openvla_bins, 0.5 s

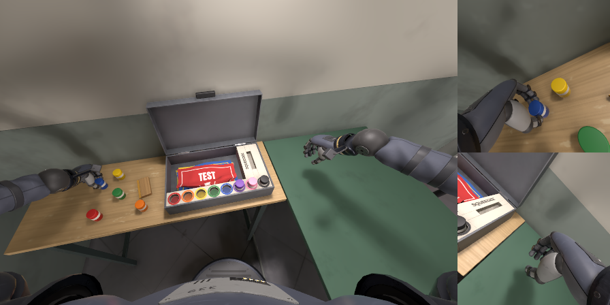R 318 21 654, 0 61 79, -36 -74 57, 20, tips 15 29 124, 21 65 125, 4 64 125, -13 65 121, -28 66 109. L -546 124 708, -1 62 79, 44 71 -55, 28, tips 15 -24 124, 24 -68 126, 6 -66 125, -10 -41 61, -21 -40 55. Base. Head 0 52. Camera 676, 0 -62 -79

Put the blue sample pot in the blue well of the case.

128 128 128 128 128 128 55 128 128 128 128 128 128 128 128 128 128 128 128 128 128 128 129 114 110 128 128 128 35 128 128 128 128 128 128 128 128 128 128 127 126 128 127 126 128 128 128 128 128
